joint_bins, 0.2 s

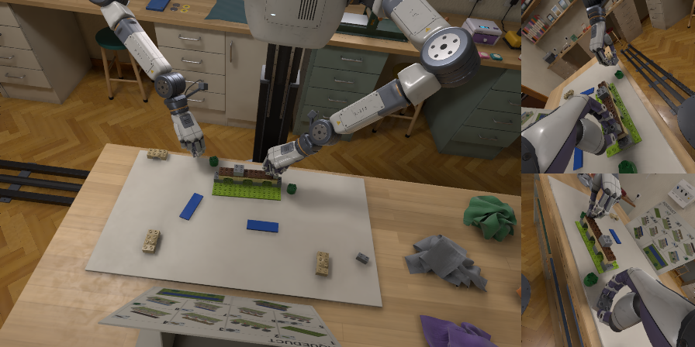R joints 8 75 -61 122 21 -24 33, 329 -263 62, 0 0 -100, 77 64 0, 26, tips 15 26 124, 23 67 125, 7 66 125, -10 42 56, -22 41 51. L joints 90 21 -141 105 21 -5 58, 399 14 86, -1 -3 -100, -10 99 -3, 11, tips 15 -33 124, 24 -58 126, 6 -60 125, -10 -43 56, -22 -42 51. Torso joints 857. Base. Camera 1040 -44 851, -63 1 -78, -9 99 9

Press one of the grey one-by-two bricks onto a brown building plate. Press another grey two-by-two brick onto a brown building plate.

128 128 128 128 129 128 128 29 128 128 128 128 128 128 128 128 128 128 128 128 128 128 128 128 127 128 126 129 129 128 0 128 129 129 128 128 128 128 128 128 128 128 128 128 128 128 128 128 128 128
